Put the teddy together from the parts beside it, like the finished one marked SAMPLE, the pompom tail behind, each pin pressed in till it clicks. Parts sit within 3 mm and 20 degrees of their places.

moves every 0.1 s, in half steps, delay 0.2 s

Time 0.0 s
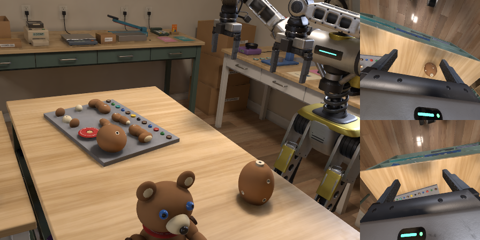C524 R549585605500600500557500418110e572528674 L592581532500600500557500418110e650540491

hold
R500506500 L500506500
R500518500e500518500 L500518500e500518500
R500534500e500536500 L500534500e500536500
R500546500e500544500 L500546500e500546500
R500550500e498544500 L500550500e500546498
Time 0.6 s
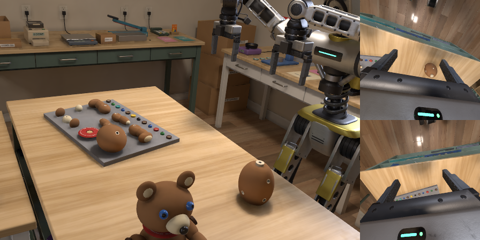C524 R549590605500600500557500418110e572532674 L592586532500600500557500418110e650544490

R500546500e498542500 L500548500e500542498
R500540500e500540500 L500540500e500538500
R500540500e500540500 L500538500e500540500
R500534500e502538500 L500534500e500538502
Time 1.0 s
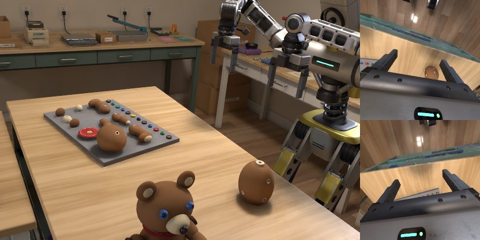C524 R549599605500600500557500418110e571541674 L592595532500600500557500418110e650553490

R500522500e504532499 L500522500e501528504
R500506500
hold
hold
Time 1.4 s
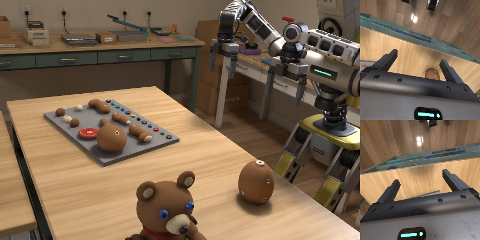C524 R549604605500600500557500418110e572547674 L592600532500600500557500418110e650559491

hold
hold
B504500500
B516500500
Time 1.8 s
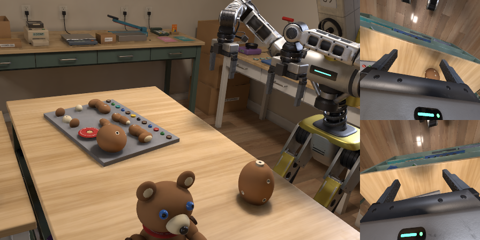C524 R549604605500600500557500418110e572547674 L592600532500600500557500418110e650559491

B531500500
B545500500
B553500500
B554500499
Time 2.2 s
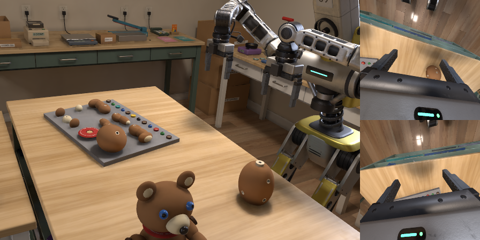C524 R540604599500600500557500418110e562547667 L583600525500600500557500418110e641559484

B548500499
B537500500
B522500500
hold
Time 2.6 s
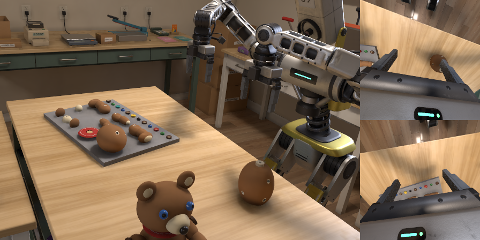C524 R522604586500600500557500418110e545547655 L565600513500600500557500418110e623559472

hold
L502498501
hold
hold
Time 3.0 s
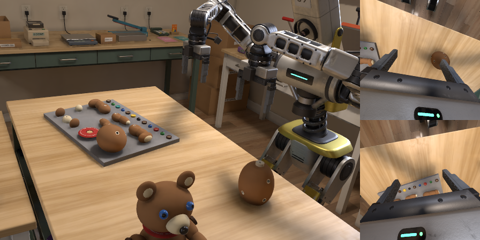C524 R521604586500600500557500418110e544547654 L564600512500600500557500418110e622559471

hold
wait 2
R499500502500502500500
R497498505500506500500
R494496510500510502500
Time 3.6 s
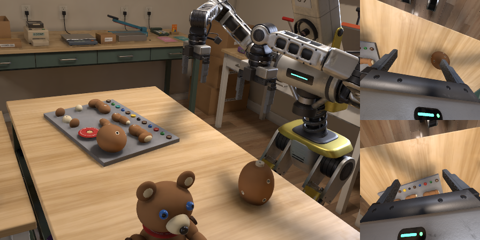C524 R521604586500600500557500418110e544547654 L564600512500600500557500418110e622559471

R493496514499514502500
R492496518499518504500
R489494521499522504500e514498515
R487494524499526504500e517496516
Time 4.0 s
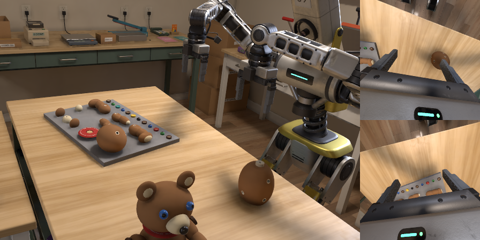C524 R520603588499600499550500413110e545548657 L564600512500600500557500418110e622559471

R487492528499530504500e516500521
R486494534497534505500e517504525
R485494537497538505500e518508529
R485494539497542505500e520510530
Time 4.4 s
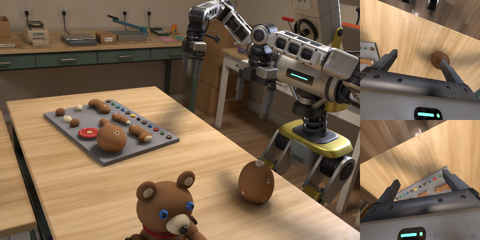C524 R517602594495600499530501405110e549548662 L564600512500600500557500418110e622559471

R486494541495544503500e522512531
R488496542493546504500e523514533
R488498544493550504500e521518534
R490502544492552502500e520522532
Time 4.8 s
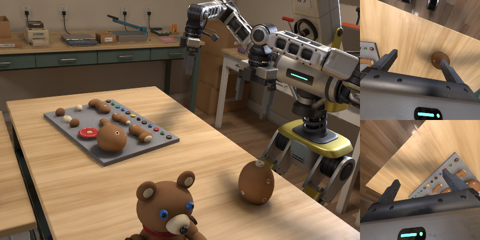C524 R514600603491600497499497400110e554551669 L564600512500600500557500418110e622559471

R492506541492554500500e520524530
R493506539490554501500
R494508534489554499500
R496514532489556497500
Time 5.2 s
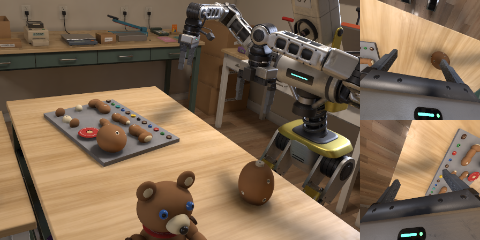C524 R512601612488599495460490409110e558557676 L564600512500600500557500418110e622559471

R497516528486558495500e511540526
R499518521486556495500e506546525
R500520515486554495500e502544518
R500522508488554493500e500544515
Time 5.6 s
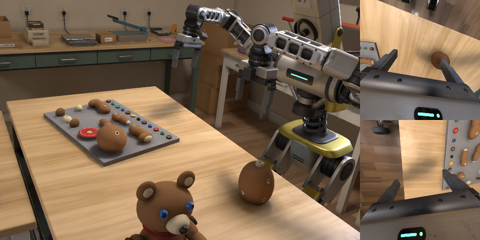C524 R511604619488599489426484435110e560565682 L564600512500600500557500418110e622559471

R500522502487554491500e494546510
R499522496487552491500e491544506
R499520490488550493500e488544503
R500518484488550493500e485538498
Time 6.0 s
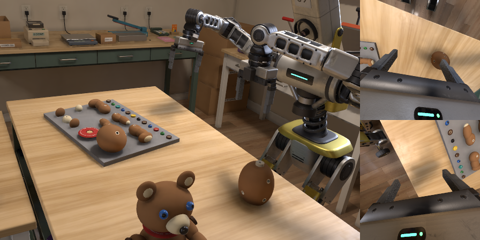C524 R511609620488598484405484472110e560575684 L564600512500600500557500418110e622559471

R500516477490548492500e480534493
R499514473492546492500e472534488
R498512469492546492500e471528485
R498506468492544494500e471520483
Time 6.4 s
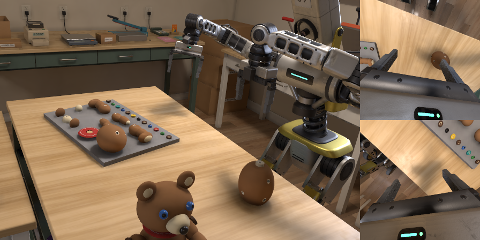C524 R511612616487597481401489509110e556583683 L564600512500600500557500418110e622559471

R499502465493542496500e472516480
R497498466495542497500e472512478
R497496466496542499500e472508478
R498492468496540501500e474498478 Le500498500
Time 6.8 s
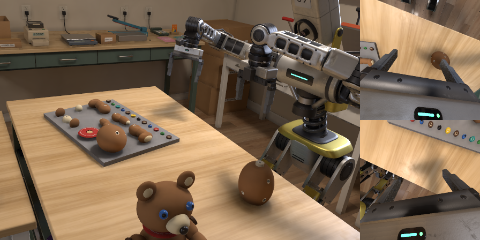C524 R510613608484597480411494545110e549587679 L564600512500600500557500418110e622559471

R497490470497538503500e476492477 Le500500502
R495484470497542505500e475488473
R495480470498544507500e474482471
R496478474496540509500e482476480
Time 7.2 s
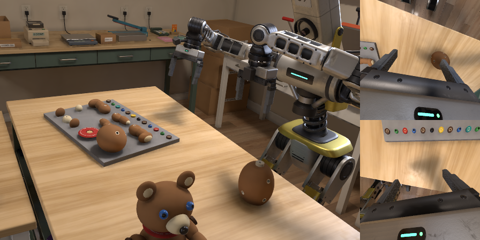C524 R510612602479596483424495565110e544586674 L564600512500600500557500418110e622558471

R496480483496538509500e484476479
R494478485497536511500e487474483
R495478487497534511500e490472484
R494474491495534514500e495468487
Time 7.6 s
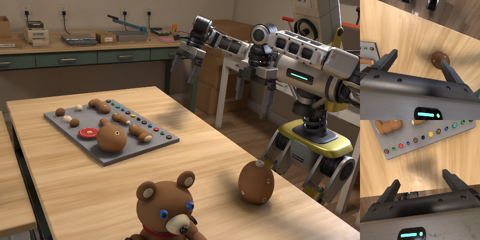C524 R509607597466594490451492587110e540580669 L564600512500600500557500418110e622558471

R493476496495534514500e495472489
R493476498495532514500e497472488
R494476500495528514500e499472490
R492476502493526514500e504470493
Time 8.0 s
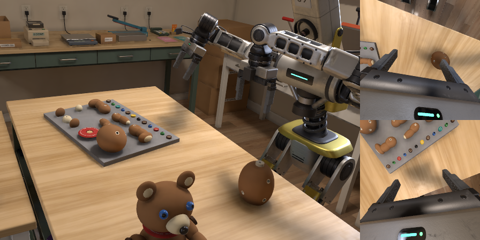C524 R507602596457590495472491596110e539574666 L564600512500600500557500418110e622558471

R492478502493526512500e505472495
R495480503495524512500e502476493
R495480505495522512500e503480495
R495482505495518512500e506482499
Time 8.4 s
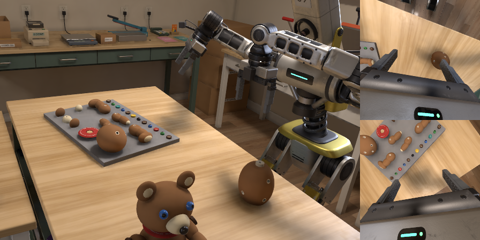C524 R506597596448585501493494600110e539568665 L564600512500600500557500418110e622558471

R495484505496516509500e506482499
R497486505496514509500e506484499
R497488505496512507500e504490499
R497492503497508505500e502494500
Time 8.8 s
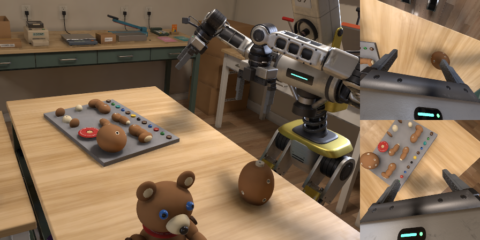C524 R505593597441580506508498600110e541564664 L564600512500600500557500418110e622558471

R499494502499504502500e502494500
hold
R500500500500502500500
hold
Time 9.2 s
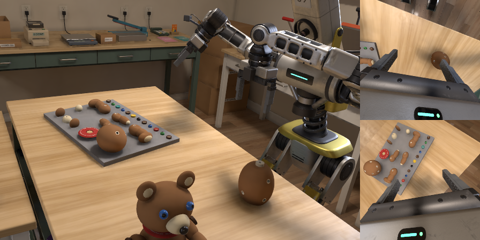C524 R504592598439579507512500599110e541563664 L564600512500600500557500418110e622558471

hold
hold
hold
L497492480499492504500
L495482456498484509500
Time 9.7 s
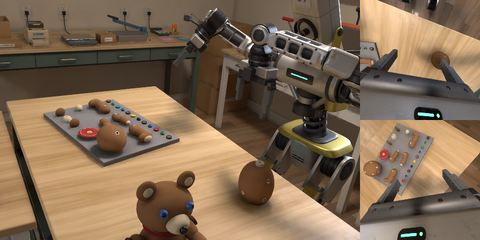C524 R504592598439579508513500599110e541563664 L564600512500600500557500418110e622558471

L493470423496472516500
L490458395495460520500
L487450377496454524500
L486450371496452526500
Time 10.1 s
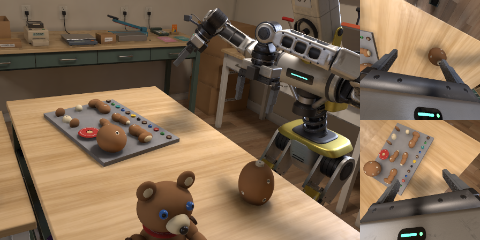C524 R504592598439579508513500599110e541563664 L562595500492600497569504428110e630558467

L486448370499450529500
L487446369502452531500
L487446369503454530500
L486446370503454530500
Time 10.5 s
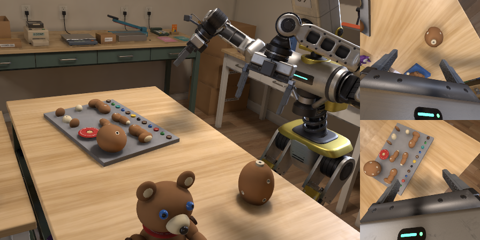C524 R504592598439579508513500599110e541563664 L559583468472595490589522461110e640558463

L486446370506454532500
L486446370509454535500
L487448373511458534500
L488452386510462531500
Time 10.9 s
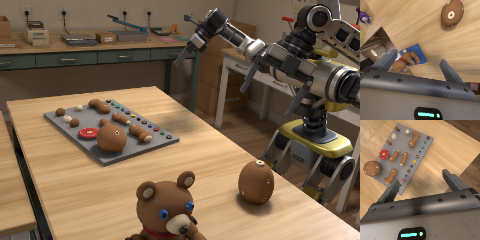C524 R504592598439579508513500599110e541563664 L556572443457589483590542491110e642558462

L489462414506472523500
L492476444504482516500
L494488475502492510500
L496496493
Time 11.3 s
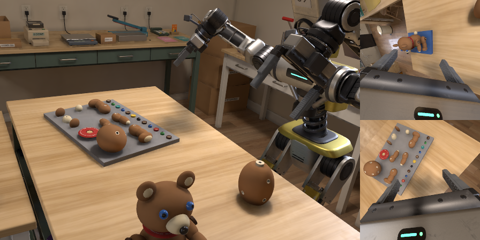C524 R504592598439579508513500599110e541563664 L554563420445580477579559517110e636557465

hold
hold
hold
hold
L501514514500500494500
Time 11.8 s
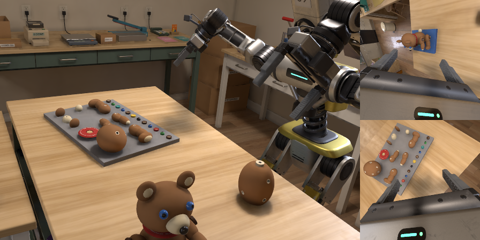C524 R504592598439579508513500599110e541563664 L554562419444579477578560518110e636557465

L505530530503502489500
L511554551506506482500e524510488
L517572568508510473500
L521586583509512469500
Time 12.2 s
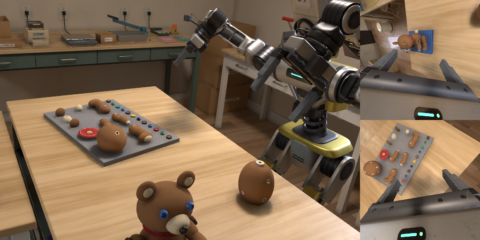C524 R504592598439579508513500599110e541563664 L555569425450584479583554518110e639558463

L521592590510512466500
L523594591512512466500
L524592593513512468500
L524592593513512468500
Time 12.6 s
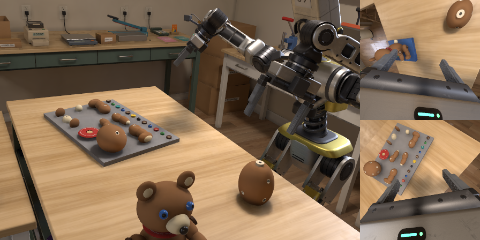C524 R504592598439579508513500599110e541563664 L560588444470595489594531512110e642563460

L523592591514514467500
L520586579513512472500e479518499
L516576564511510477500
L511560543507506486500
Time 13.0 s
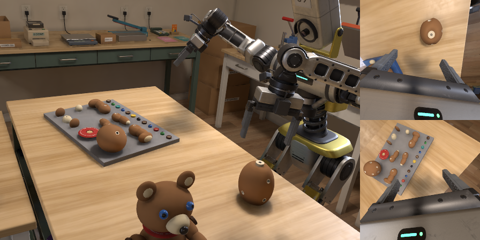C524 R504592598439579508513500599110e541563664 L565608463492600499600508505110e640568459

L504546524504504493500
L502532510
L501520504501500498500
L500508500
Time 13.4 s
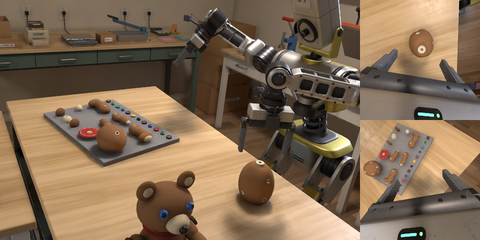C524 R504592598439579508513500599110e541563664 L566619469499600502600500502110e638571459

hold
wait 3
L500506500
L500516502
L501530506
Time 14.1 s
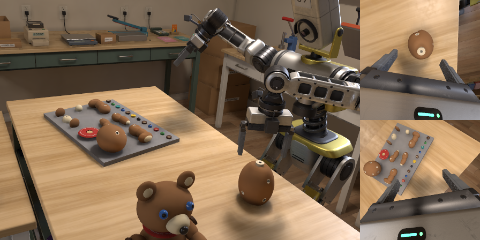C524 R504592598439579508513500599110e541563664 L566620470500600503600500502110e638572459

L502540508
L503548505
L503550503500502502500
L500552502
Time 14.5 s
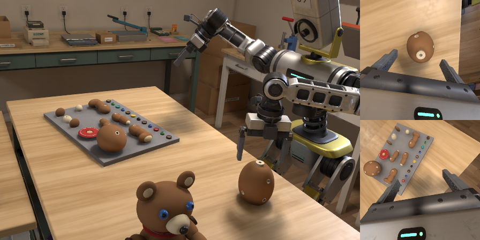C524 R504592598439579508513500599110e541563664 L567627471500600503600500502110e638576458

L500552502500500500500
L500550500
L500546500e496514499
L500536500e500506500
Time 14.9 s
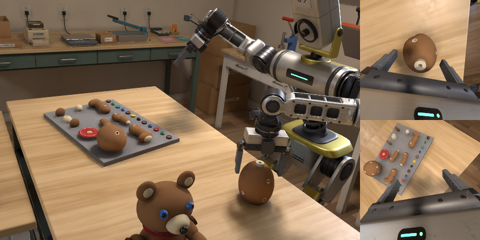C524 R504592598439579508513500599110e541563664 L567639471500600503600500502110e638580457

L500526500
L500514500
L500508500
hold
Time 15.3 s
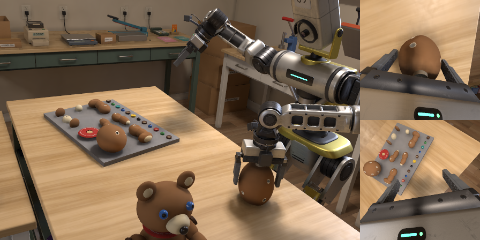C524 R504592598439579508513500599110e541563664 L567646471500600503600500502110e638582457

hold
L500500500500500500460
L500500500500500500460
L500500500500500500460
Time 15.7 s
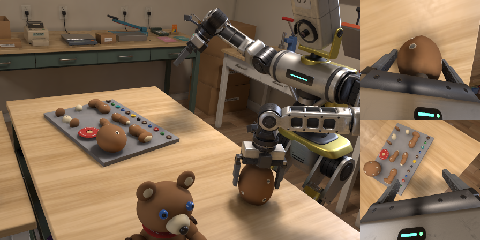C524 R504592598439579508513500599110e541563664 L567646471500600503600500502110e638582457

L500500500500500500490
L500500500500500500490
L500500500500500500490
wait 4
L500494500
L500484500
L498466500
L499452502
